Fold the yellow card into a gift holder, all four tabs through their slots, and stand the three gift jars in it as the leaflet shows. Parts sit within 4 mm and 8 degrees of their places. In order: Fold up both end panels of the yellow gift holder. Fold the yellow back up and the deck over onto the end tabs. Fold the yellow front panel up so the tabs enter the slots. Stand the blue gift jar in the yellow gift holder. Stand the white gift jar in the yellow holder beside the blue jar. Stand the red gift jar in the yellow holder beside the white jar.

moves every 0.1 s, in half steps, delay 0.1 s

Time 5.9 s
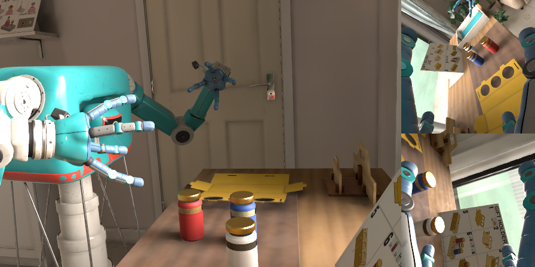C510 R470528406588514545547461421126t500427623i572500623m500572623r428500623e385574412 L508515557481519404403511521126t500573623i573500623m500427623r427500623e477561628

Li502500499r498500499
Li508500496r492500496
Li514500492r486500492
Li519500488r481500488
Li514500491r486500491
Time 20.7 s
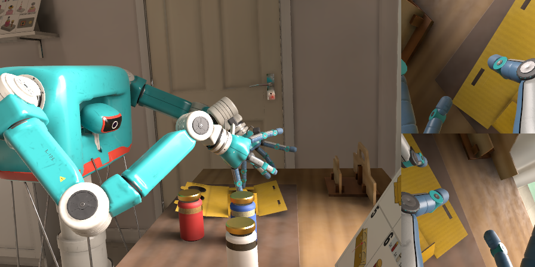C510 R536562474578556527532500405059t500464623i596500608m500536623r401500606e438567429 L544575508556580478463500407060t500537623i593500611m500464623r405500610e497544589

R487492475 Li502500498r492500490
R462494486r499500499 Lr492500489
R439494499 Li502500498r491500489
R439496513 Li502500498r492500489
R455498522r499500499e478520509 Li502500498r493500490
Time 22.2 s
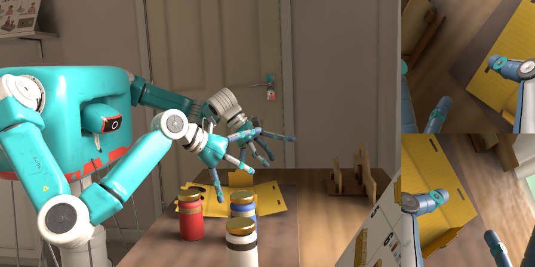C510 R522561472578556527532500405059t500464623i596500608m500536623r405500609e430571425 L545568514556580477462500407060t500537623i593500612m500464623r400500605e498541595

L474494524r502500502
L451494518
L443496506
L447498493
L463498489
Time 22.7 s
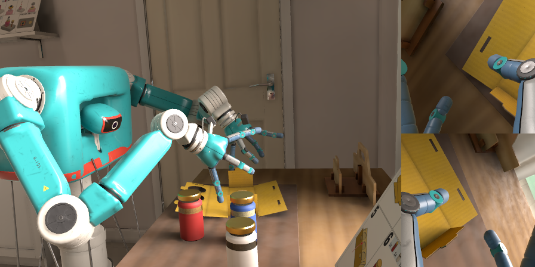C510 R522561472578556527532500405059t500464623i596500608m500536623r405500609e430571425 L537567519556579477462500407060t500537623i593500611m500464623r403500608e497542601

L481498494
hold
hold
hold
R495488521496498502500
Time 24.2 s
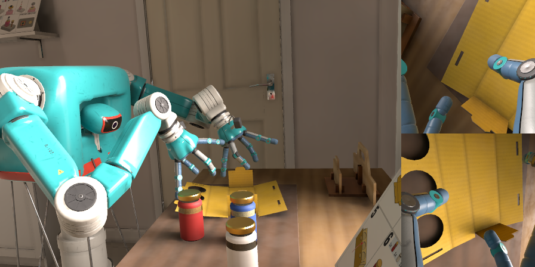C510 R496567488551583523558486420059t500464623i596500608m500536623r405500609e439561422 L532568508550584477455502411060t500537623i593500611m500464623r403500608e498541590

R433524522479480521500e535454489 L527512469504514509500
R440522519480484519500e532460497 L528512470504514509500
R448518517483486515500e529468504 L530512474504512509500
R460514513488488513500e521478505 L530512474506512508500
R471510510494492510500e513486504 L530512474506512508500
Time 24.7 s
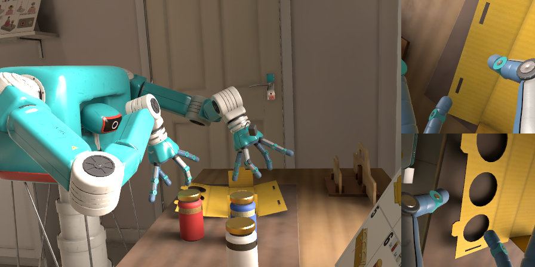C510 R479574493532594512573483434059t500464623i596500608m500536623r405500609e448550420 L539572499539589475445501417060t500537623i593500611m500464623r403500608e498537581

R485502505496496504500 L525510479504512507500
L521508483504510507500
L515506486503508505500
L511504490
L503500496500502500500
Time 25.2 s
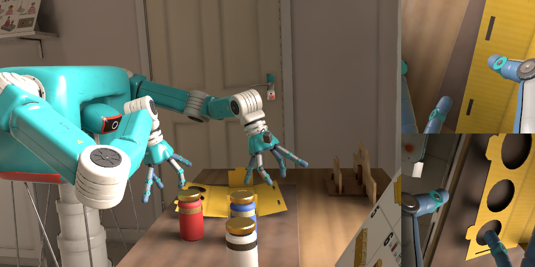C510 R475576494528596509576484437059t500464623i596500608m500536623r405500609e450548421 L546575493530592476436500423060t500537623i593500611m500464623r403500608e497532570

R498498501 L500498500
hold
hold
L498496501
hold
R498498501
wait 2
Rm500500501r499500499
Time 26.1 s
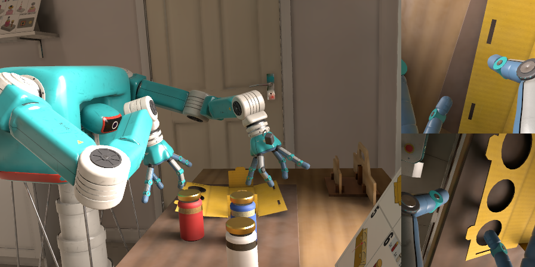C510 R475576494528596509576484437059t500464623i596500608m500536623r405500609e450548421 L547576492529592476436500423060t500537623i593500611m500464623r403500608e497532569

Rt500509502i494500505m500498503r508500506
Rt500527502i467500519m500492506r531500518
Rt500544496i441500523m500486506r552500521
Rt500550484i433500516m500485505r560500514
Rt500536484i452500506m500487502r543500505
R498498501t500518489r520500500
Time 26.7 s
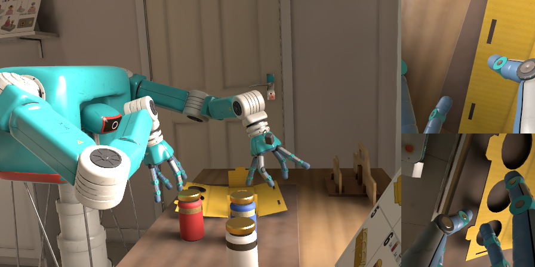C510 R475576494528596509576484437008t500505621i548500631m500527630r453500632e450548421 L547576493529592476436500423060t500537623i593500611m500464623r403500608e497532570

Rt500505496m500492499r510500499
Rt500504497i493500499m500493499
R496500502t500505495i494500499 L498500501
R482518500t500506495m500494499e496492487 L499512498501500502500
R472538498503500501500t500503498m500497499e487496479 L499526498
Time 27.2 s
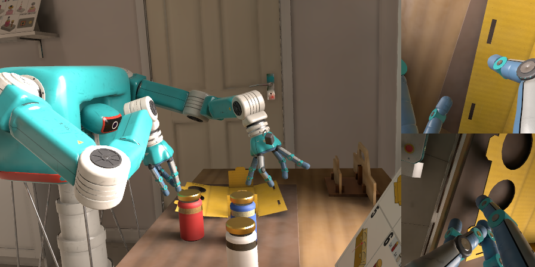C510 R475577494528596509576484437000t500519614i520500631m500524632r480500631e450548422 L547576493529592476436500423060t500537623i593500611m500464623r403500608e497532570

R484536495t500503497 L496528497
R499524498t500503498m500494498 L498524501
R504510500 L498512501
Rt500505496m500493498 L498502501
R500498500t500505496m500496499
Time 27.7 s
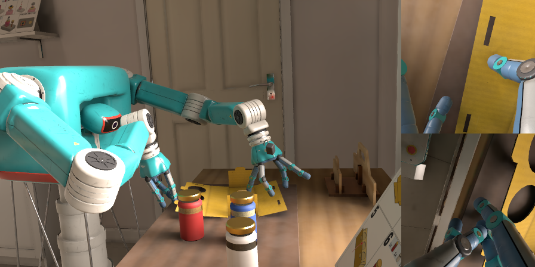C510 R472584494527596511576485437000t500519614i518500630m500523631r480500631e448548418 L547582492528593476436500423060t500537623i593500611m500464623r403500607e496534568

Rt500503496 Lr501500501
R500498500t500503496 L498502501
R509498500t500502498 L498506501
R517494498t500503497 L498510501
R517474498t500502498r499500500 Lr502500502
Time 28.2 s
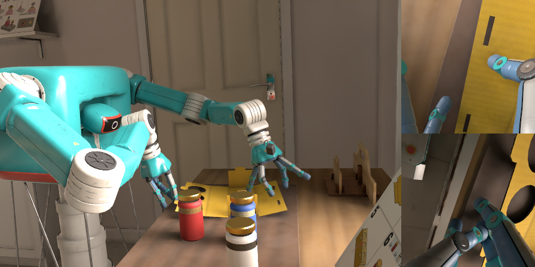C510 R473585494527596510576485437000t500520613i518500630m500524631r480500631e448548418 L547582492528593476436500423060t500537623i593500611m500464623r403500608e496534568

R517452498r498500500 L498508501499500498500
R532436497t500503497
R549428496t500504496m500496500
R567430496t500504496r497500500 Lr502500502
R581440493499498498500r498500500
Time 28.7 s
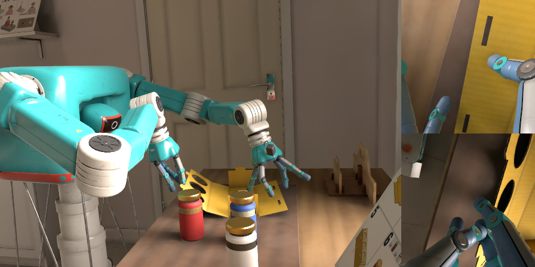C510 R481572493527596510576485437000t500518614i518500630m500521630r483500631e453540419 L547583492528593477436500424060t500537623i593500611m500464623r403500608e495533567

R586452493503498492500t500504496m500496500
R587464490504498487500m500494499r495500501e508482503 Lr502500502
R589482489505498484500t500503496m500498500
R587496490507498483500m500498499
R576510491507500483500r497500501
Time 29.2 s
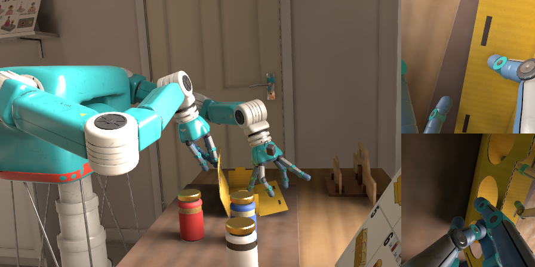C510 R504561491535593513576480438000t500517614i518500630m500522631r484500631e457532420 L547583492527593477436500424060t500537623i593500611m500464623r403500608e495533567

R565520492504500482500t500503497r497500501
R549524496504500482500m500497499r496500501 Lr503500502
R534524496505500484500t500503497m500495499r498500500
R519520497505498484500m500495499 Lr502500501
R510514497505498484500m500495499 L503504501496500496500
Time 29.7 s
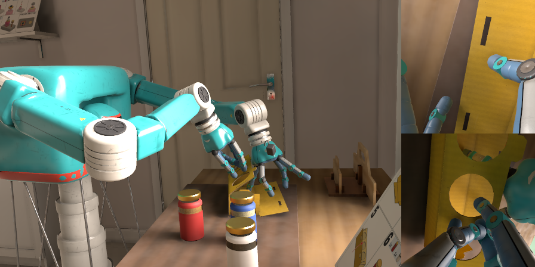C510 R520565489549586518572472437000t500517614i518500630m500521630r480500631e456535420 L547583492527594478436500424060t500537623i593500611m500464623r404500608e495533567

R508512498504500489500m500497499r502500500 L521484501490500489500r501500500
R511510499r502500499 L540460500484500481500r500500499
R512512501 L555446502479500475500r501500502
R507512501m500499500r499500500 L558446500475500472500r498500499e510504533
R504514500r496500501 L545456496475504472500e505514533
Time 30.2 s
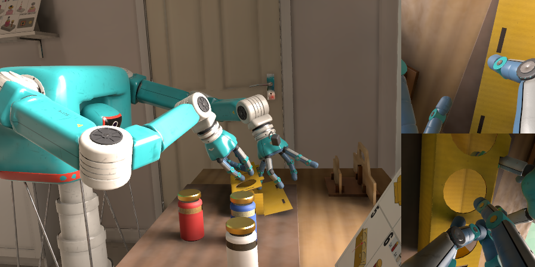C510 R524568488555581520570468437000t500518613i518500630m500522630r488500629e454538419 L555576492537587469435500424060t500537623i593500611m500464623r405500609e497532571

R503514501m500499500 L528468488478508473500e503518528
R501510502r493500502 L520474486479508475500r498500498
L517476485477508476500
Rr491500502 L514478488479508479500r497500497
Rt500503497r490500503 L511484490483506484500r497500497
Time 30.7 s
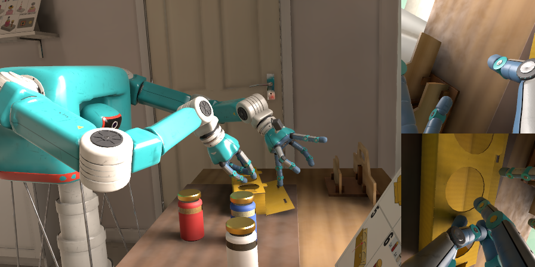C510 R525570488555581520570468437000t500518613i518500630m500523631r489500628e454539419 L564566489554567449431500428060t500537623i593500611m500464623r406500611e498536578

Rr489500503 L506490495490502489500r497500497
Rr488500503
Rr487500503
Rr486500503
Rr486500504
Rr485500504
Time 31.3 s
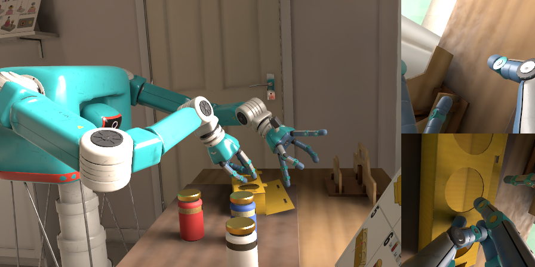C510 R525570488556581520570468437000t500519612i518500630m500523631r488500628e454539419 L565564487558558442429500429060t500537623i593500611m500464623r406500611e498539580

Rm500497500r484500504 L500498500
hold
Rr483500503
Rr482500503
Rr481500503
Rr479500503
R499508498 L504506504
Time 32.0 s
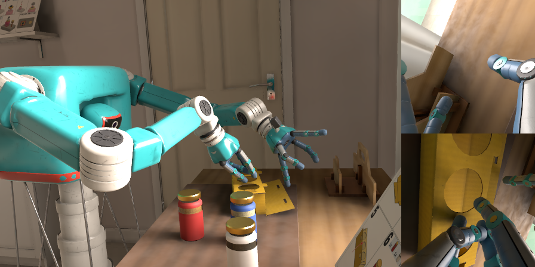C510 R525570489556580521570467437000t500518612i518500630m500524631r488500630e454539419 L565564487558558442429500429060t500537623i593500611m500464623r406500611e498539580

R501510497m500497499r478500503 L516522514
R501512497r477500503 L517530516
L507526510
Rm500496499r476500503 L495516503
Rm500495499 L487504500
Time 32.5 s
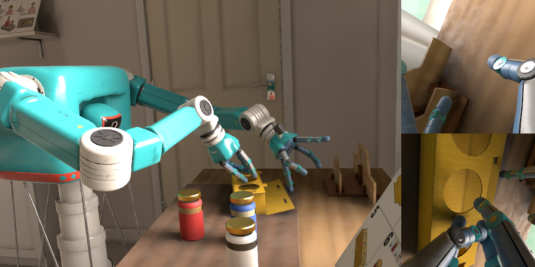C510 R525570489556580521570468437000t500518612i518500630m500523631r487500630e454539419 L568570490558558442429500429060t500537623i593500611m500464623r406500611e497540581

Rm500495499 L485494501r496500496
Rm500495499 L487488502r497500497
Rr476500503 L489480501r496500496
Rr475500503 L486476498r496500497
Rr474500502 L483472497
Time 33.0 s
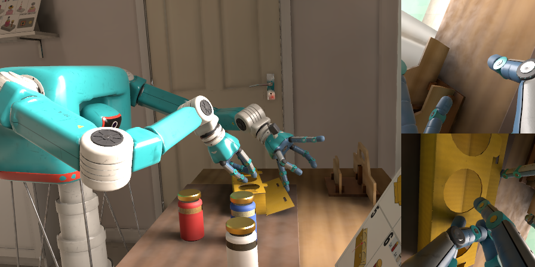C510 R525570489556580521570467437000t500518612i518500630m500523631r487500630e454539419 L565568490558557442429500429060t500537623i593500611m500464623r408500612e497541583

Rr474500502 L477472498r494500495
Rr473500502 L470472499
Rr472500502 L462472499r492500493
Rr471500502 L459476498r491500492
L462484499i503500497r490500490
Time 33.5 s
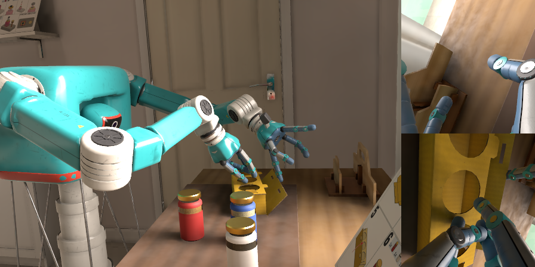C510 R525570489556580521570467437000t500518612i518500630m500523631r485500630e454539420 L559561491558557442429501430060t500537623i594500611m500464623r410500614e498540587

Rt500502498 L464490500r490500490
Rm500496499r472500501 L469490500r491500491
Rr473500501 L474492502r491500491
Rm500496499r473500501 L480494501r492500491
Rm500499500r470500501 L487498500
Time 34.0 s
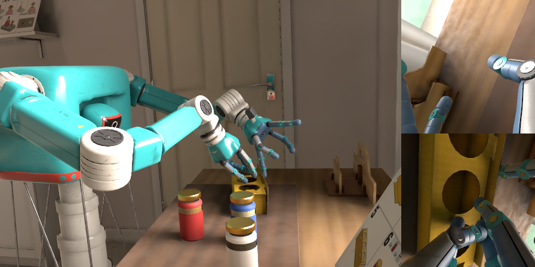C510 R525570489556580521570467437000t500518612i518500630m500522631r485500630e454539420 L550558491558558442429500429060t500537623i593500611m500464623r403500608e498542589

Rr472500501 L487498500
Rr473500501 L486498498r494500493
Rr474500501 Lr493500492
Rr476500501 L498498496r492500491
R497514495r477500500 L509498496r492500491
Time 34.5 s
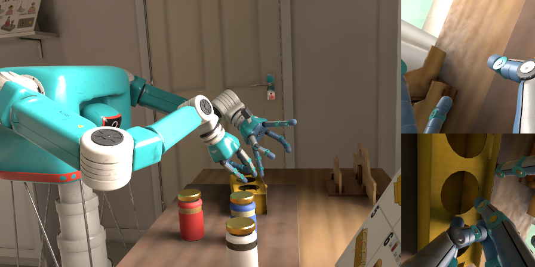C510 R525569489556580521570468437000t500518612i518500630m500523631r484500631e454539420 L548558491558557442429501430060t500537623i593500611m500464623r405500609e497542590

R497512495 L518500496
Rr479500500 L523502497r495500494
Rr479500501 L520500499r500500499
Rr481500502 L509498500r501500501
Rm500497500r481500503 Lr501500501
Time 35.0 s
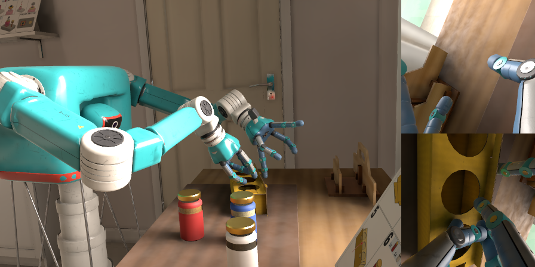C510 R525570489556580521570468437000t500518612i518500630m500524631r482500627e454539419 L553558491558558442429500429060t500537623i593500611m500464623r401500606e498541589

Rr482500504
Rm500495499r482500505
R496498504m500497499 L500490500r499500499
R496486513r482500505 L500478500e501496497
R496470515m500496499 L500462500r499500499e504488496
R496452509m500495499r487500503 L497448499e509478496
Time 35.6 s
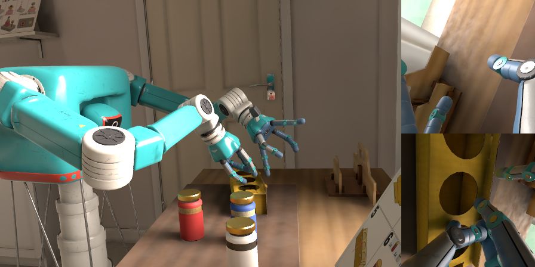C510 R525569490556581520570467437000t500518612i518500630m500523631r476500630e455538420 L553556491558558442429500429060t500537623i593500611m500464623r404500609e498540588

R488448490m500495499r499500501 L490448507
R474464466t500503497r510500500 L479464524r499500499
R472480462t500503498r513500499 L477480525
R485490479r510500499 L487492513
Rt500502498r510500499
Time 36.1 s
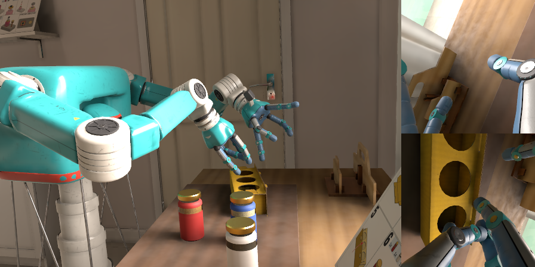C510 R521559485555581520570468437000t500518612i518500630m500523631r472500632e454533415 L550546494558558442429500429060t500537623i593500611m500464623r404500609e500537592

hold
Rr506500499
Rr502500499
Rr502500499 L497496499
hold
